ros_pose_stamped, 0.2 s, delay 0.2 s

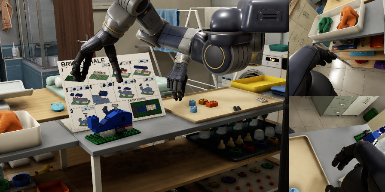R 371 -283 87, 1 0 -100, 1 100 0, 38, tips 15 20 124, 24 73 125, 6 73 125, -10 40 66, -22 39 59. L 400 332 292, 0 0 -100, -100 0 0, 96, tips 15 12 123, 21 -106 124, 4 -106 125, -13 -107 122, -28 -104 102. Base. Camera -101 1174 487, 39 -89 -25, -92 -40 -3
right_pose: {position: {x: 0.3709, y: -0.2834, z: 0.0871}, orientation: {x: 0.004, y: 1.000, z: 0.002, w: 0.003}}
right_gripper: {position: 0.0381}
right_thumb: {thumb_x: 0.0152, thumb_y: 0.0198, thumb_z: 0.1238}
right_index: {index_x: 0.0236, index_y: 0.0727, index_z: 0.1251}
right_middle: {middle_x: 0.0062, middle_y: 0.0730, middle_z: 0.1252}
right_ring: {ring_x: -0.0097, ring_y: 0.0400, ring_z: 0.0661}
right_little: {little_x: -0.0216, little_y: 0.0386, little_z: 0.0592}
left_pose: {position: {x: 0.4002, y: 0.3322, z: 0.2918}, orientation: {x: 0.707, y: -0.707, z: -0.002, w: 0.000}}
left_gripper: {position: 0.0960}
left_thumb: {thumb_x: 0.0151, thumb_y: 0.0120, thumb_z: 0.1231}
left_index: {index_x: 0.0211, index_y: -0.1057, index_z: 0.1242}
left_middle: {middle_x: 0.0040, middle_y: -0.1062, middle_z: 0.1253}
left_ring: {ring_x: -0.0125, ring_y: -0.1069, ring_z: 0.1215}
left_little: {little_x: -0.0281, little_y: -0.1044, little_z: 0.1022}
base: {forward: 0.0000, left: 0.0000, turn_left: 0.000}

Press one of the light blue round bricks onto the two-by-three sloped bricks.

right_pose: {position: {x: 0.3418, y: -0.3424, z: 0.0682}, orientation: {x: 0.130, y: 0.991, z: -0.001, w: 0.000}}
right_gripper: {position: 0.0383}
right_thumb: {thumb_x: 0.0153, thumb_y: 0.0192, thumb_z: 0.1239}
right_index: {index_x: 0.0236, index_y: 0.0728, index_z: 0.1251}
right_middle: {middle_x: 0.0061, middle_y: 0.0729, middle_z: 0.1252}
right_ring: {ring_x: -0.0098, ring_y: 0.0399, ring_z: 0.0662}
right_little: {little_x: -0.0210, little_y: 0.0383, little_z: 0.0588}
left_pose: {position: {x: 0.4002, y: 0.3323, z: 0.2920}, orientation: {x: 0.707, y: -0.707, z: -0.002, w: 0.001}}
base: {forward: 0.0001, left: 0.0000, turn_left: 0.000}
